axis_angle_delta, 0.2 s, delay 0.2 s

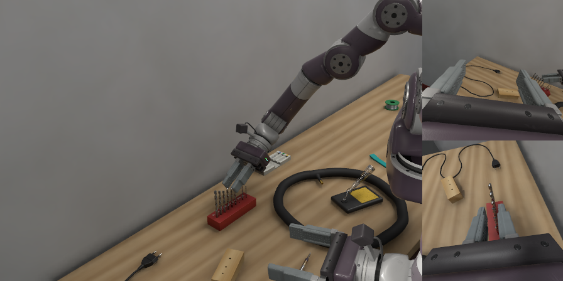R 547 29 103, 22 81 -54, 97 -25 1, 22. L 247 368 251, 100 5 -7, 5 -100 7, 94. Camera 13 945 796, 48 -75 -46, -86 -51 -7

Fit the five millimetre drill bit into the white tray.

right position: 0.0 -0.1 -0.3; rotation: 0.09 -0.73 -0.68 0.3
left position: 0.0 0.0 0.0; rotation: 0.57 -0.82 -0.01 0.1
